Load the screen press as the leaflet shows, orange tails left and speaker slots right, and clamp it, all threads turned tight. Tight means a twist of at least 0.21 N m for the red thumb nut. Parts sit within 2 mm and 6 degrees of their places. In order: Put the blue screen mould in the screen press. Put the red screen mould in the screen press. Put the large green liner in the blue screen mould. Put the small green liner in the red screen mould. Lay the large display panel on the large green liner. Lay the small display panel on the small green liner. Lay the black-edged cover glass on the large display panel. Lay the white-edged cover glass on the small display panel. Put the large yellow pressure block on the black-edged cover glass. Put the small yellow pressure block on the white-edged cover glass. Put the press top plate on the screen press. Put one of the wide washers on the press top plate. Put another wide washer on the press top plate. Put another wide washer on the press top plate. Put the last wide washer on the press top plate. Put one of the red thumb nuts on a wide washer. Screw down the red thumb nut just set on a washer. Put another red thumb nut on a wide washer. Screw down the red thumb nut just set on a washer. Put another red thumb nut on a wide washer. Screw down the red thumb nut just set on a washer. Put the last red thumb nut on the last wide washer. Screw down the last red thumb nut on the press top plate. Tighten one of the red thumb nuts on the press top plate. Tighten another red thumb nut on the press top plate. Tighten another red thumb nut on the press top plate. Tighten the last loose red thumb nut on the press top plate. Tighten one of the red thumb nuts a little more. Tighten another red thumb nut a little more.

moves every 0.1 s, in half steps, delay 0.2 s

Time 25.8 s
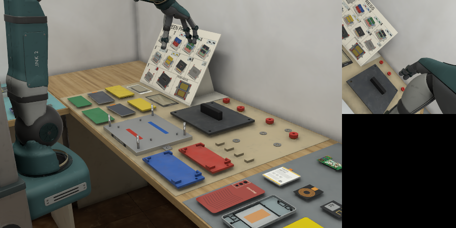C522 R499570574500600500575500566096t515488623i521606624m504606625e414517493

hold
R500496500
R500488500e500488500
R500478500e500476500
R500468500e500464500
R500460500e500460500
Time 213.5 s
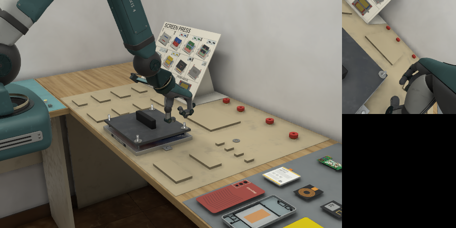C522 R502623543501600501580498560018t517524607i517570608m506543574e448491498

R606498520501508498500
R604500519501508498500
R600510518501506498500
R591522514501506498500
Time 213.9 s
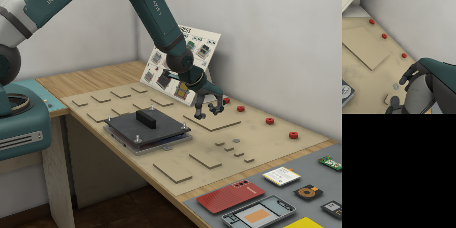C522 R525623547501600501584499554018t517524607i517570608m506543574e456499499

R559542509
R524558505
R504552500
R501534498
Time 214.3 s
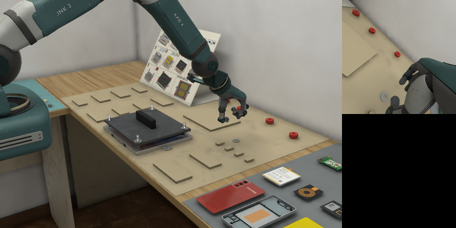C522 R541630550501600500586499551018t517524607i517570608m506543574e465511501

R501518498
hold
hold
R498498499
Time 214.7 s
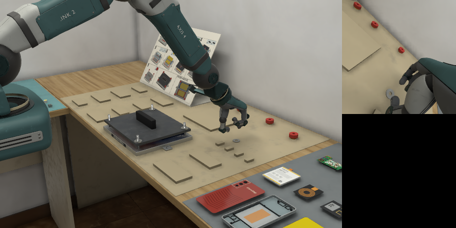C522 R541636550501600501586498551018t517524607i517570608m506543574e468517502

R500500500
R506514502
R511528504500502500500
R514534503
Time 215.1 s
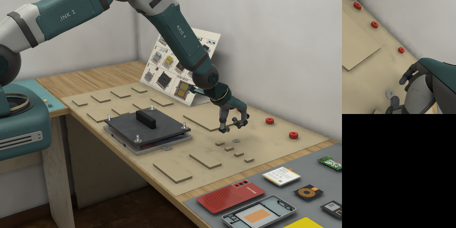C522 R541637550502600501586498551018t517524607i517570608m506543574e468517502

R510536502
R504530501
R502522501
R500512500
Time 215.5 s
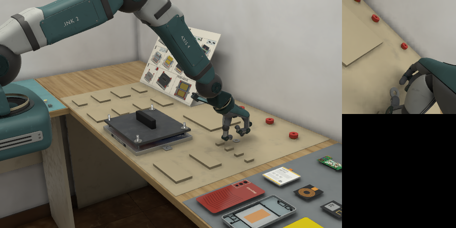C522 R543644551501600501586498551018t517524607i517570608m506543574e470524503

hold
hold
Rt500505500i500495500
hold
Ri501495500
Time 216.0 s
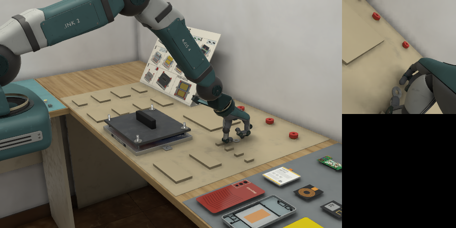C522 R544645551501600501586499551018t517524607i517570608m506543574e471526504

Ri501495500
Rt501501500i501495500
Rt501501500i500495500
Rt501498499i500499499
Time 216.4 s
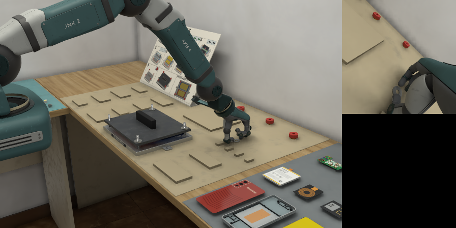C522 R544646551501600501586499551010t517529606i518564608m506543574e471526504

Rt500500499i500497498m500500498
Rt501501499m500500497
Rt501502499i501496498m500500497
Rm500500497
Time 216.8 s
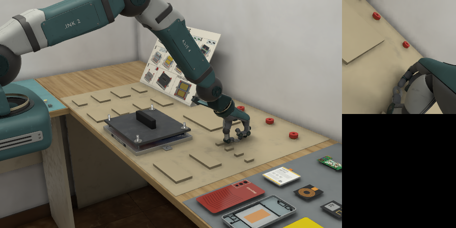C522 R544646551502600501586498551009t517529606i518562608m506543574e471526504

Rt501502499i501495498m500500497
Rm500500497
R501500498
R501490498m500500497
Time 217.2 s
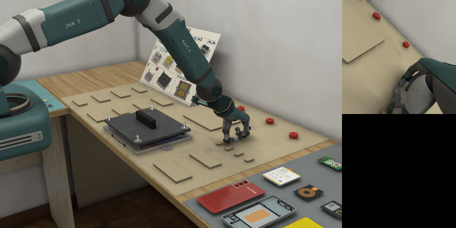C522 R543646551501600501586498551009t517530606i518563608m506543570e471527504

R501476498
R500452500t499501499i500496498m500501498
R500432500t499500499i500497499m500501500
R492416505500500500500m500500501
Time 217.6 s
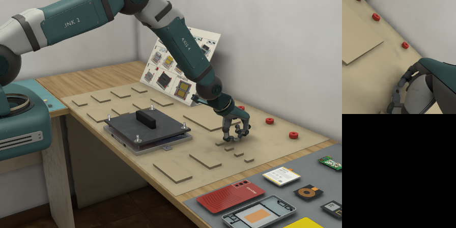C522 R543644551502600501586498551009t518530606i518562608m506544566e470525503

R479412511500496500500m500500502
R448440530500490500500
R419478547499486502500
R406496557499482502500
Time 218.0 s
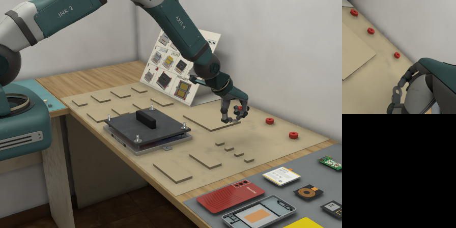C522 R541627552502600501586498552009t517529606i518562608m506544567e465512501

R404498558500482500500
R401500553500482500500t500502499i501497498
R398502550499482502500i501496498
R396500549499482502500m500500499
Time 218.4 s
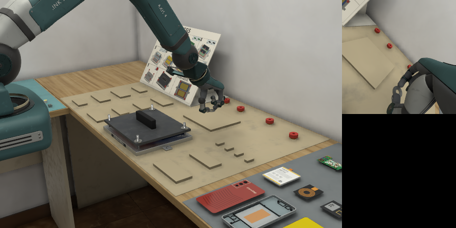C522 R523624563502600501578498562010t517529606i518562608m506544568e456505506

R394500544500480500500t499502499
R394500539500480500500
R391500534500480500500t499503498i500495498m500500499
R389500529500480500500m500500498
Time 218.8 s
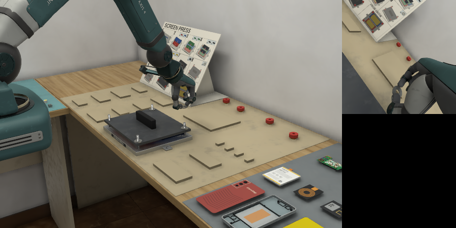C522 R501624573502600501569498573009t517529607i518562608m506544567e447500511

R387500522499480502500i501495498
R387500518499480502500
R387500516499480502500
R387500511500480500500
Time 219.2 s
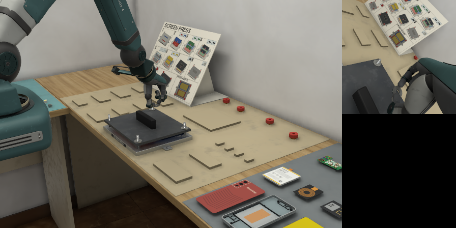C522 R477624579502600502557498582009t517530607i518562608m506544565e437496515

R389500506502480501500
R399500501500480500500
R415500500499484502500
R437500502499488502500
